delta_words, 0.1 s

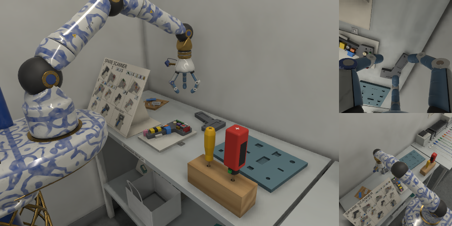R 53 358 1030, -1 100 1, 89 1 46, 60, tips 0 -38 140, 33 19 140, -33 19 140. Base. Camera 1303, -2 42 91, 100 5 0

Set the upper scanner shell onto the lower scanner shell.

R right 23 down 16 near 3 tipaway 0 open 1t500500500i500500500m500500500 B500500500
